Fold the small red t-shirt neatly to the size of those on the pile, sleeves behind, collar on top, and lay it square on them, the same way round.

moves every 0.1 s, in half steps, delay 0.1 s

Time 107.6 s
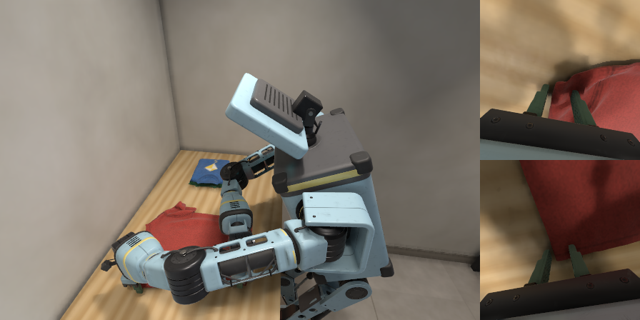C532 R500717386500600505514495599033e494652458 L413716384500600506505494600042e471632338

R498506500 L500506500
R498506500
R500504500
R500504500
R500506500
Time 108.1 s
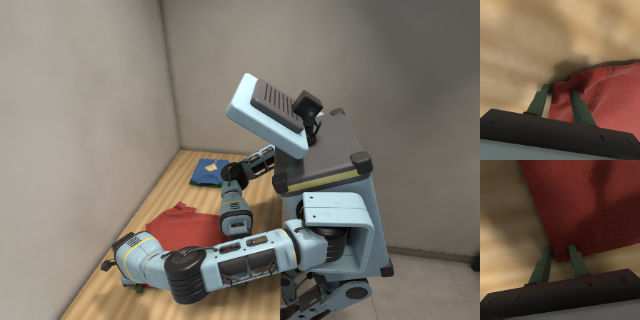C532 R500718386500600505514495599033e494653458 L413716384500600506505494600041e471633338

hold
hold
R500504502500500498467 L500506502498498500460
R501504504 L501506506
R499504506 L501506508
R499504508 L501506506
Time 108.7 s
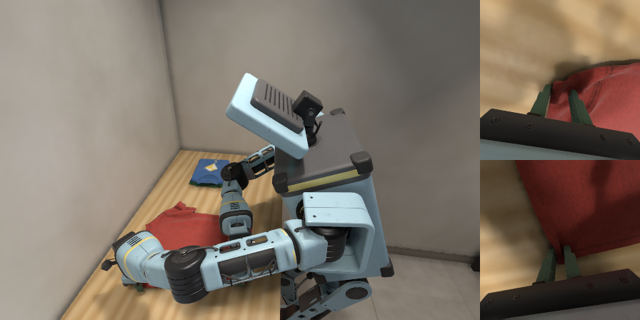C532 R501718386501600505514495599004e494653459 L413716385500600505505495600020e470632339

R499504508 L501506504
R499504510 L501506506
R499504510 L501506510
R499504510 L500506512
R499504508 L499506508
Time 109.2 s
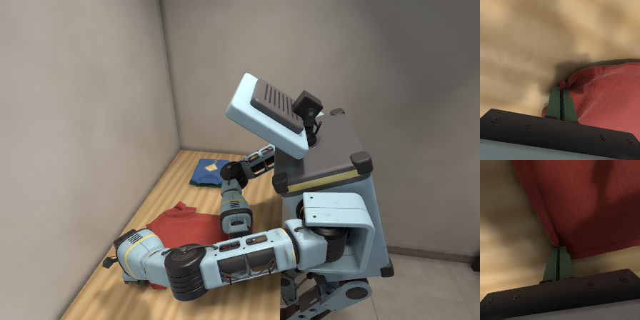C532 R501718388501600505514495599002e494653461 L413716387500600505504495600004e470633341

R499506506 L501506504
hold
hold
R499504504
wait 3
R498502502498500500500 L501498504498502500500
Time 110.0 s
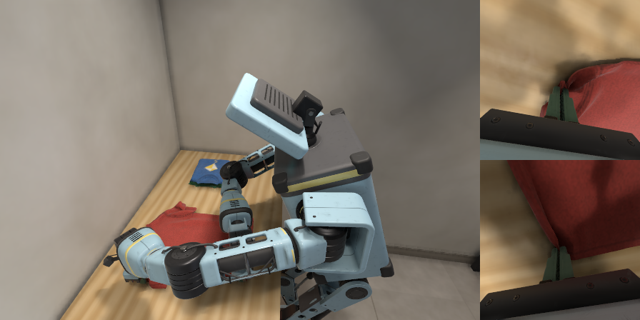C532 R501718389501600505514495599002e494653462 L413716388500600505504495600004e470633341

R499498504496500501500 L501490506
R499492506492500503500 L501480508496502503500
R501488504488500504500 L501472508494502503500
R503486504488500502500 L502468512492502503500
R501486508488500502500 L503470518492504503500
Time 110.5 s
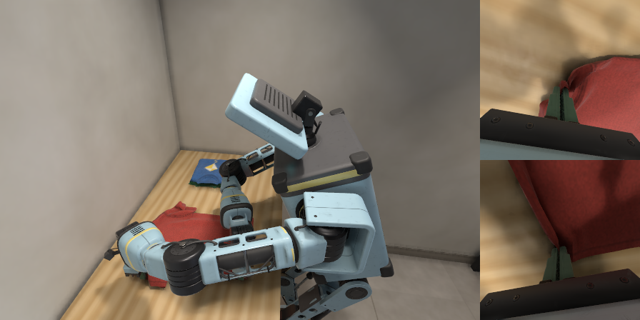C532 R501716390499600497514503599002e492653467 L414710390498600501507499600003e469628342

R499486508488500502500 L503474520492504503500
R499488508488500502500 L503476522492502503500
R501490510488500502500 L504478526492502503500
R504490512490500501500 L504480528492502503500
R502492512490500499500 L504480528494502503500
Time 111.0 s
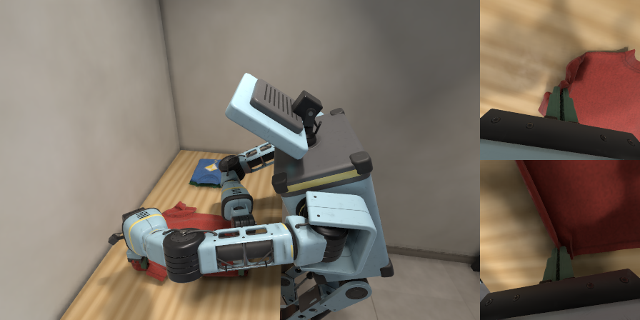C532 R501712392498599486514514598002e491653475 L414704396495600494509507599003e468624347

R502492512490500501500 L504482528494502503500
R502492512488500502500 L504486530494502503500
R502492512490500501500 L505490532492502503500
R502494512490500501500 L505492532492502503500
R502496512490500501500 L505492532494502503500
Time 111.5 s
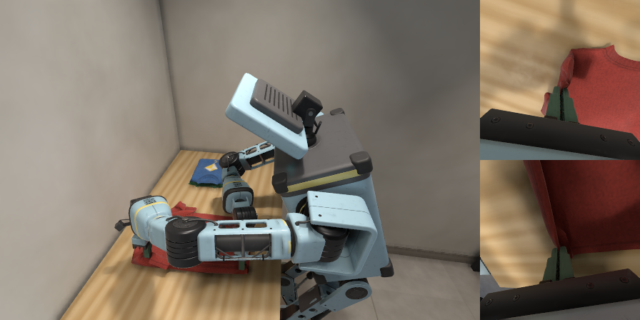C532 R502710395496597477513524596002e492654484 L416700404492599488511513599003e468622354

R502496514490500501500 L505494532494502501500
R502496514488500502500 L505498534494502503500
R502498514488500502500 L505502534494502503500
R502500514490500501500 L505502534492502503500
R502502514490500501500 L505504532492504503500
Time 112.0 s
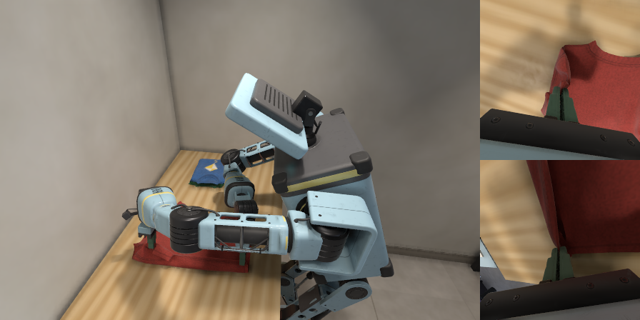C532 R502709399495594467513533593002e493656493 L417699413490598483512518598003e468622364

R502502512488500502500 L505508532492504503500
R502502514488500502500 L505512532494502503500
R502504512488500502500 L505514532494502503500
R502506512488500500500 L504516528492504503500
R501508510488500502500 L504520526492504503500
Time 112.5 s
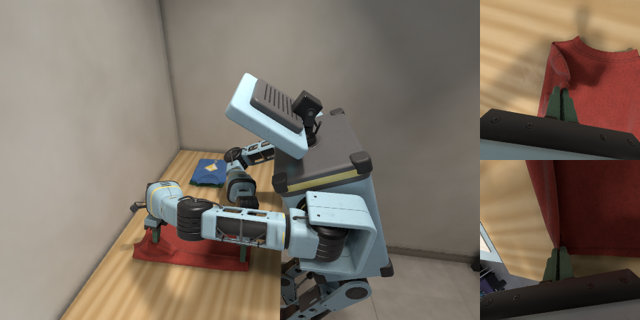C532 R503710403494590457513543589002e497659502 L418703422487596477514525596003e470626376

R501508510488500502500 L501522522493504505500
R501510508488500502500e514508530 L503526520490504503500
R499510506486500502500 L503528518490502503500
R501510504486500502500 L502528512492502503500
R501510504488500502500 L501524506494504503500
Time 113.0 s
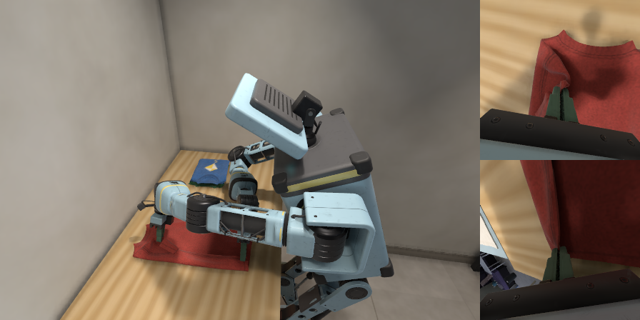C532 R503713405492584447512554584002e502663510 L419710427483594470516532593003e474632386

R500508502492500501500 L501518504496502503500
R500504500496500501500 L501510504
R500502500
hold
hold
R500500502 L500500502498500500500
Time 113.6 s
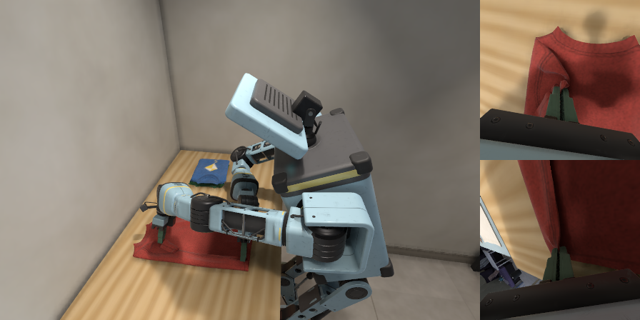C532 R503714405492582444511557581002e503664512 L419712427482593469516534593003e475634388

R501500506 L501502506
R501498510 L501502510
R502498514 L502502512
R502498514 L500500514
R504500512 L500500514
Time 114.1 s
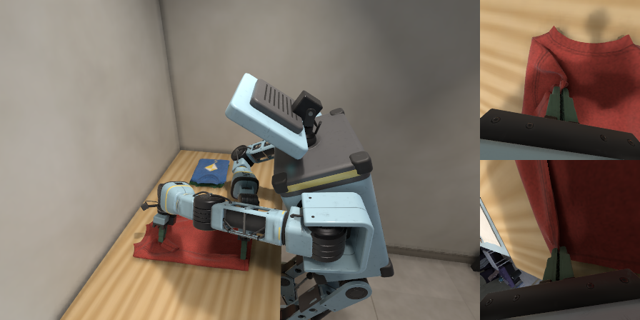C532 R504713408492582444511557581002e504663515 L419713430482593468516535592003e477636392

R501500510 L502500512
R501500508 L501500508498502500500
L501500504
R500500502
hold
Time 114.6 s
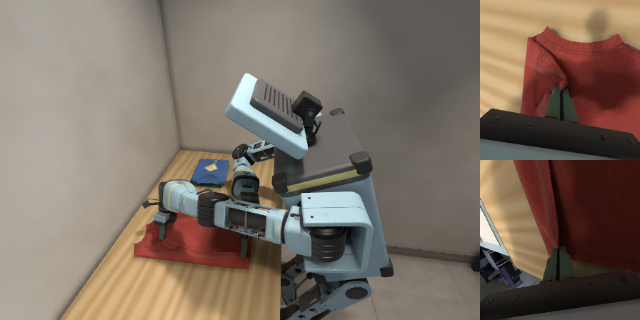C532 R504713409492582444511557581002e505663517 L419713432482593468517535592003e479637395

hold
R500500500500500500524 L500500500500500500530
hold
hold
hold
hold
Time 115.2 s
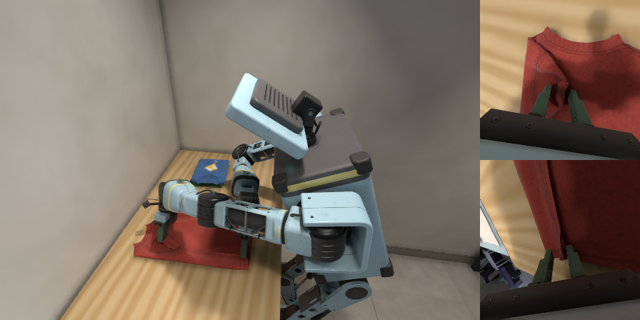C532 R504713409492582444511557581026e505663517 L419713432482593468517535592033e479637395

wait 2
R501496508 L501498504
R502492516e502488516 L501492508
R504488526498500500500e506482525 L502488512502498502500
R507486531 L502484514
R507484533502500500500 L506482513504498499500
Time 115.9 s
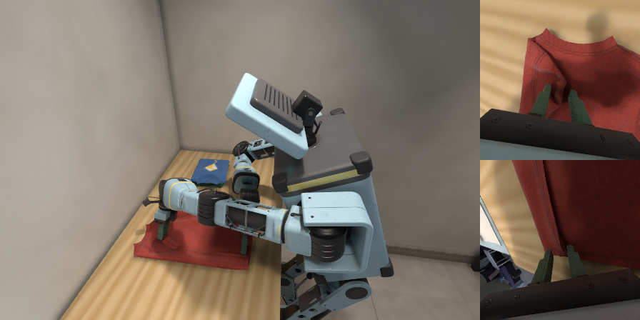C532 R505711414492582443511558581026e507660522 L420710434481593468516535592033e479636397

R503480532506500499500 L508476515506500499500
R502476528508500499500 L510472513508500499500
R502474528510500497500 L514472510510500499500
R502474526510500499500 L513470508512500498500
R502472526512498498500e487464506 L516468510512500498500
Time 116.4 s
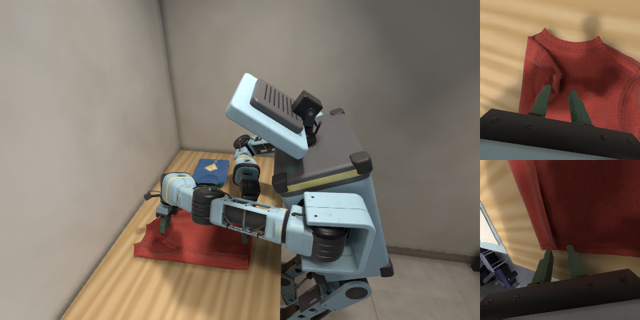C532 R506704422493586449512552585026e506654527 L423703437482595476516527595033e475628389

R502472526512500498500e484462504 L516468510512500496500
R502474526512500498500 L516468510512500496500
R501480522510500499500 L513476508510500499500
R500484516508500499500 L509482505506500499500
R501492508 L504492501
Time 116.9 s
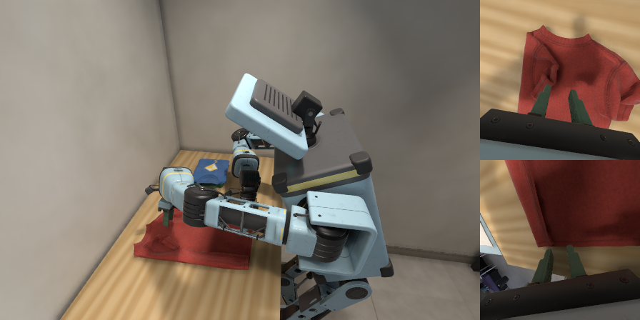C532 R506698429494590457513543589026e504646528 L426695440483597485517518597033e472622383

hold
L500500500
hold
R500500500500500500513 L500500500502500500467
R499498510502500500500 L499502494
R499496520 L496506486502502500500e496492484
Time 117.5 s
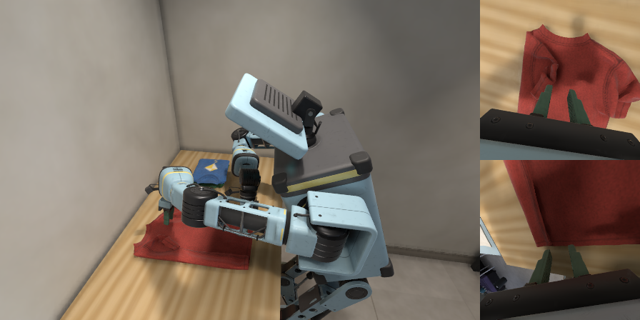C532 R506697430494591458513542590039e504645529 L426695439484598486517517597015e471621381

R497492535504498499500 L495508479504506497500
R496490545508498499500 L494508473506508497500
R495488547508500499500e519468534 L491508469508508497500
R495490549508500497500 L491510469508506497500
R495490549508500497500 L493510469505506495500
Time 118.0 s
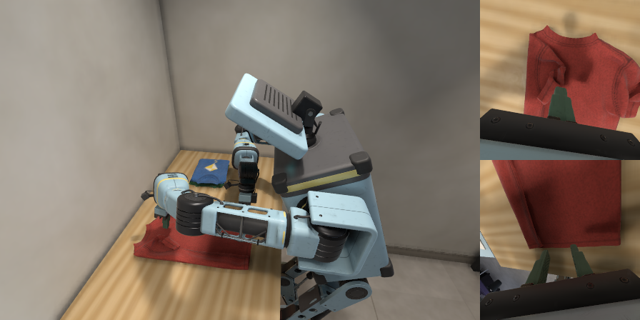C532 R505695441495593464513537592039e509639538 L425698432485599492523512597000e469620372

R497490549508500499500 L494510471505508495500
R495488549508500499500 L493508469506508497500
R495490547508500499500 L493510469506506497500
R495490547508500499500 L493510469506506497500
R495490549508500499500e530474528 L494510471506508497500
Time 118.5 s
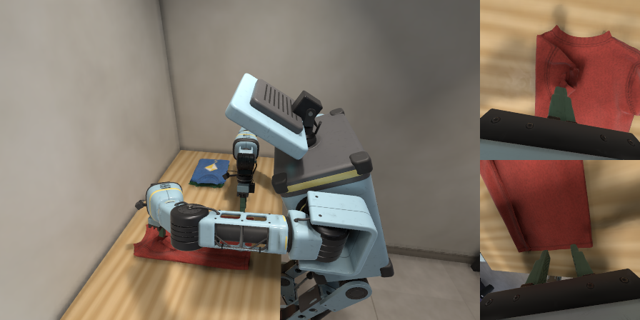C532 R503692454496595470513530594039e517634546 L423700423488599498530506595000e468622362

R491490548508500499500 L494512473506506497500
R486490546508500499500 L495514477506504497500
R480492543508500499500 L496516484
R471494540508500499500 L497518490500502498500
R467496537508500499500 L499522494
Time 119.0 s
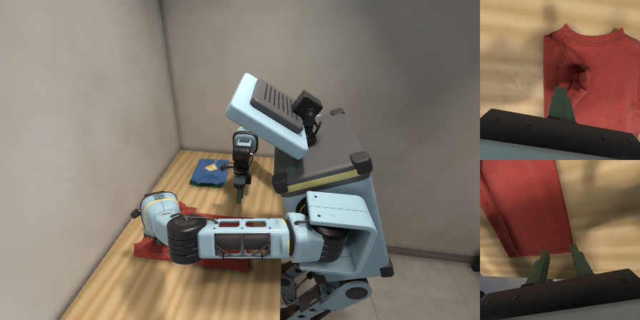C532 R499689467497597477513523596039e524629552 L421704418490599502533502594000e468624356

R467496537506500499500 L499522494500500500500
R469496537506500499500 L497520494
R469494537508500499500 L499520494
R467494537508500499500 L499520494
R465496537506500499500e505488503 L499520494
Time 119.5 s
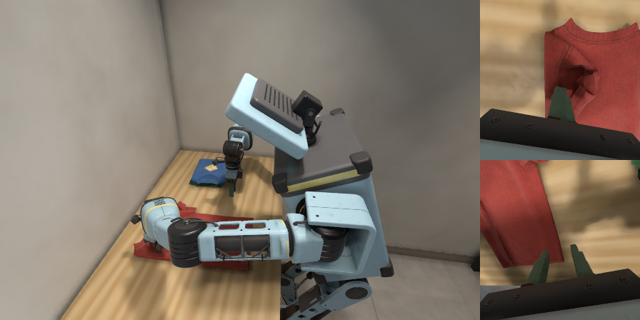C532 R490688477498599483513517598039e526626553 L421710417490599502533502594000e468628356

R464498533506500499500e500488502 L500516500
R462498530506500499500e493490497 L503512508
R461498524 L507508519
R456498520504500499500 L508504527
R454500519504500499500 L510502531
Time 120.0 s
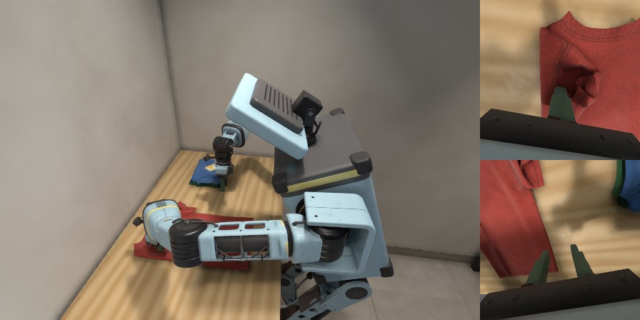C532 R479688484499599488513512598039e524624553 L422713420490599502533502594000e468630359

R454500517504500499500 L510500531
R456500516504500499500 L510500531
R456500516504500501500 L512500531
R454502515504500501500 L512500531
R453502513 L513500533
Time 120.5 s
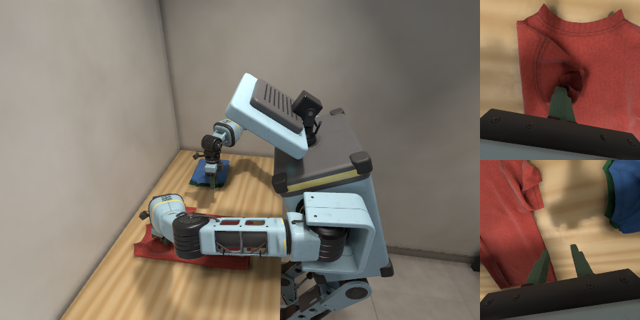C532 R466688489499600491513509599039e519625549 L425713428490599502533502594000e469630365

R453504509502500500500 L513502535
R452506507504500499500 L513502536
R452508507 L513502536
R452508505e472496476 L513500536
R454508505502500502500 L515496532
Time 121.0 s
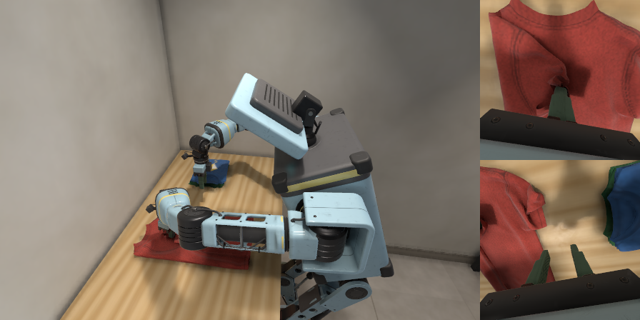C532 R453690491500600493513507599039e512625543 L429713438490599502533502594000e470632374

R454508503 L516488528500498500500
R458512500502500500500 L519474518500494498500
R461510497 L522462509501492496500
R463512495 L521456503501492496500
R465512493 L521456503499492496500
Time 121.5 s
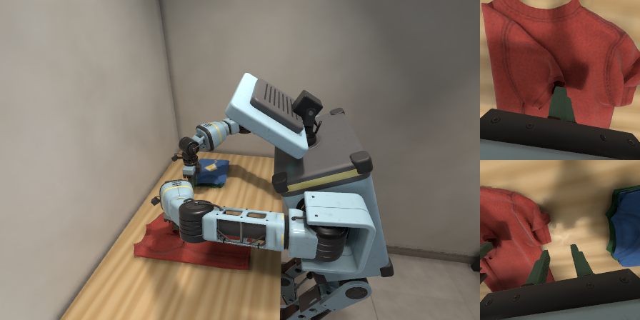C532 R442692491500600495513505599039e505626536 L434705442492600502529501596000e470627374

R465512495 L521456503499492496500
R465512497 L521458503499492496500
R471510496 L516466502499494496500
R479506497 L514476502500496498500
R488502500 L506486501
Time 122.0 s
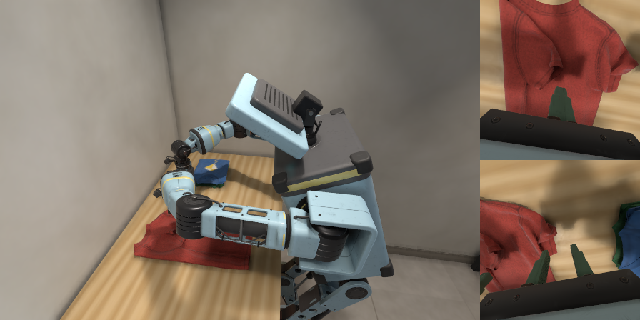C532 R434695490500600495513505599039e500628529 L439696443495600501522500597000e469621373

L502496500500498500500
hold
hold
R500502498500500500496 L517500504500500498533
R498504498 L535500507
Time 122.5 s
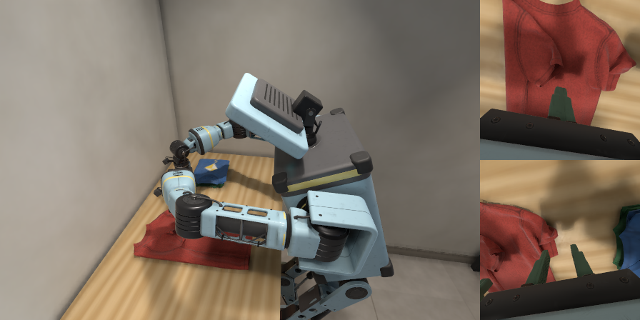C532 R433695490500600495513505599039e500628529 L441695443495600501521500598002e469620372

R495506497 L556500508500498498500e499482496
R495506497 L572500508498496498500e500480500
R495506497 L578498509
R493506497 L578498511498498498500
R495508495 L578500511497496496500
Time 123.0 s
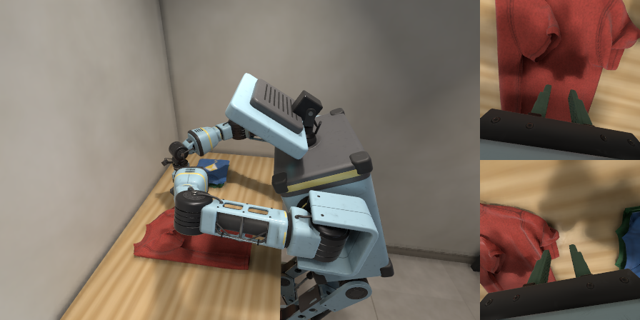C532 R432697489500600495513505599035e499629527 L459695446496600499519502598033e469616372

R495508495 L578500511497496496500
R493506497 L578500511498496498500
R493506497498502500500 L580500511498496498500
R495506497 L578502511497498496500
R495508497 L576504511497498496500
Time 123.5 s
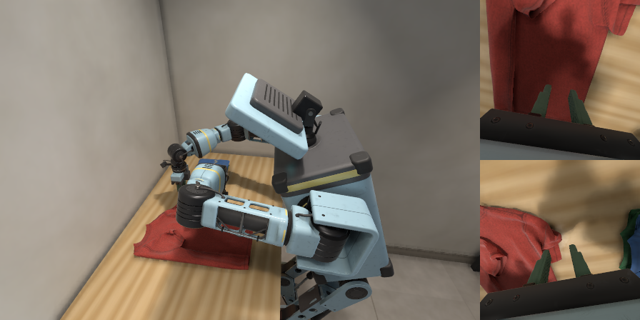C532 R430699488500600494514506599035e498631525 L481695448498600497516503599033e470615377

R493510497 L579506515
R495512495 L575512517498498498500e514500542
R495514495 L570522524498498498500
R493518497 L563532529
R493522497 L555542532
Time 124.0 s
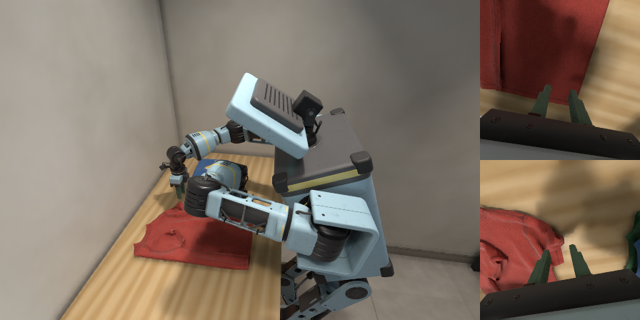C532 R429703487500600494514506599035e497632523 L501700454499600495514505599033e474617389

R493520497500500502500 L548546536
R495516497 L539540531e520542538
R498512498 L529528520e511546519
R498508498 L514514510e505530505
L503504504
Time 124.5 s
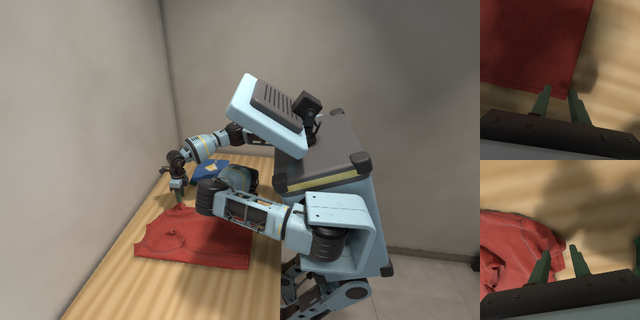C532 R428707486499600494514506599035e496635521 L510709461500600495514505599033e478628397

hold
hold
R500504502 L502504500e500512498
R500512502 L502510502500498500500e502522498
R502520502 L504518501e504530501
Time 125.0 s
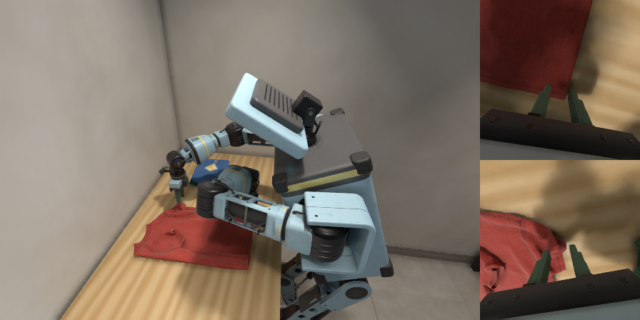C532 R428708486499600494514506599035e496635521 L510710461500600495514505599033e479630397

R502524502 L507522503e504528501
R503528504 L508526503e507524505
R502526502 L507524503e507518507
R502520502 L505518503e504518501
R502516502 L504514501e504522499
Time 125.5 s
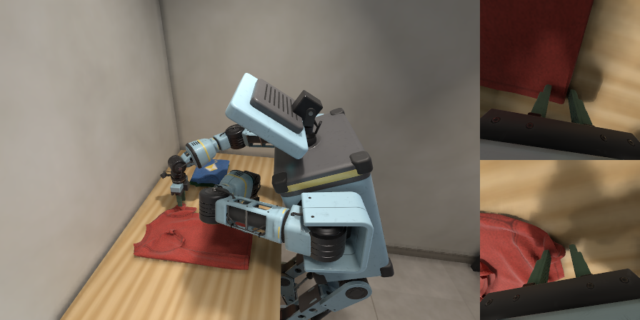C532 R428715487499600495514506599035e496639520 L512716462500600495513505599033e480636398

Le504514499
R500504500 L500502500
hold
hold
hold
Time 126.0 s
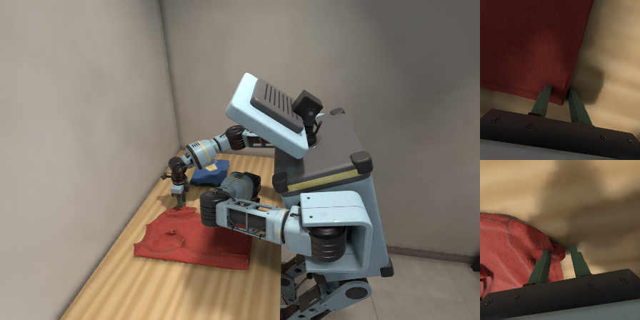C532 R428715487499600495514506599035e496639520 L512716462500600495513505599033e481638398

hold
R500502500 L500502500
R500504500 L500504500
R500506500 L500506500
R500506500
R500506500
R500506500
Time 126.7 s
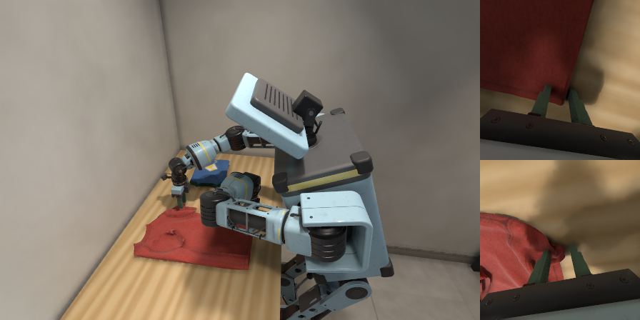C532 R428717487499600495514506599035e496640519 L512716462500600495513505599033e481638398

R500506500
R498506500 L500504500
R498508500
hold
hold
R500506500502500498465 L500504500498500500467
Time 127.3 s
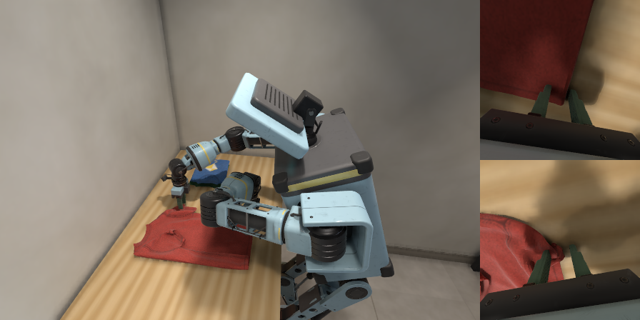C532 R428718487499600494514506599035e496640519 L512716462500600495513505599033e481638398

R500506498 L499504496
R499506494 L499504492500500500500
R501506496 L497504492
R501506496 L497504494
R501506494 L499504492
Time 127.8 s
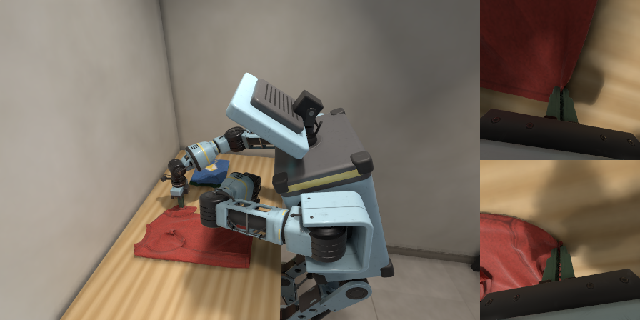C532 R428717486499600495514505599004e496640518 L512716461500600495513505599003e480638397

R501506492 L499504492
R501506490 L499504490
R499506492 L499504490
R499506494
hold
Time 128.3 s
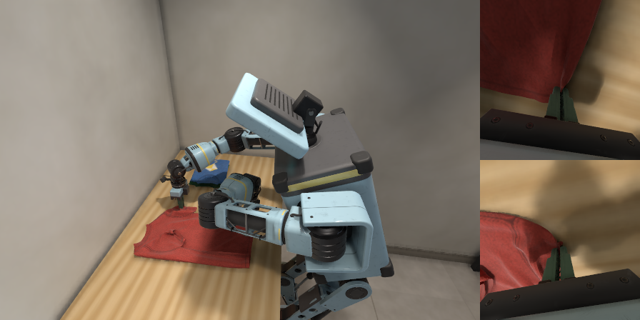C532 R428717484500600495514505599004e495640517 L512716459499600495513505599003e479638395

L498506498
hold
hold
R500496498500500502500 L497502496502500500500
R499488496502500502500 L497498496504500499500
R499476492505498503500 L499492496508500499500
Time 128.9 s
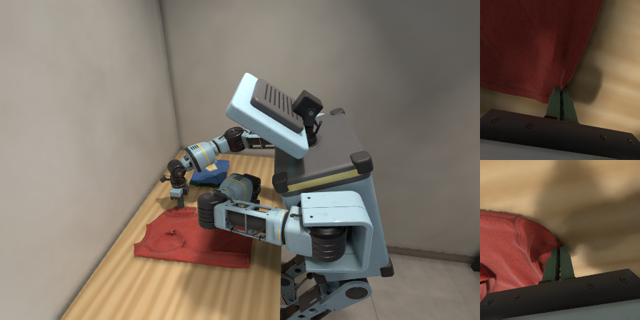C532 R428716484499600496514504599004e495639517 L511716459500600496513504599003e479638394

R498466488505498503500 L501484496510500499500
R498462486505500503500 L501482494512500498500
R497464482505500503500 L499484490512500498500
R497470478505498503500 L499486490510500499500
R497470476505498503500 L498488488510500499500
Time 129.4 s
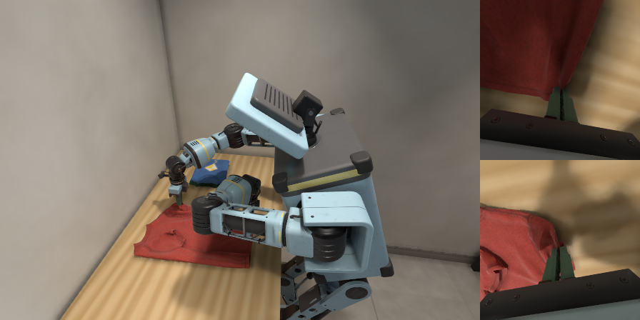C532 R427707479495600500512501599004e494634517 L511712457501600506513494599003e475636388

R498472474505500503500 L498488488510500499500
R496474472505500503500 L500488486510500499500
R496476470505498503500 L500488486508500499500
R495480468505498503500 L498490486508500499500
R495482468505500503500 L498492484508500499500
